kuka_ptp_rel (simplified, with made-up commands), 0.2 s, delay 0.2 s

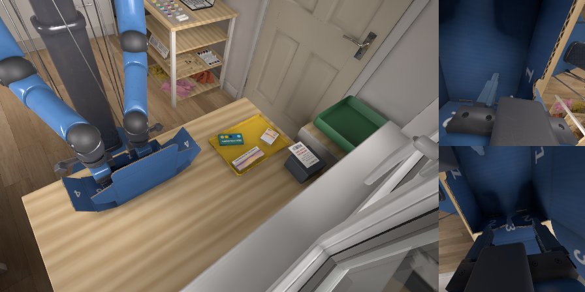R joints -14 9 84 -1 -91 -76, 479 -117 83, 3 -1 -100, 100 0 3, 81. L joints -27 9 72 2 -84 -64, 417 36 16, -6 0 -100, -100 0 6, 52. Torso joints 777. Base. Camera 953 -127 834, -41 45 -79, 60 79 14

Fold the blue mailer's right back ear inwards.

R: PTP_REL {A1 0.17, A2 0.94, A3 2.10, A4 0.02, A5 -3.07, A6 -0.18}
R: GRIP(80.8)
L: PTP_REL {A1 0.00, A2 0.13, A3 -0.25, A4 0.00, A5 0.07, A6 -0.01}
L: GRIP(52.0)
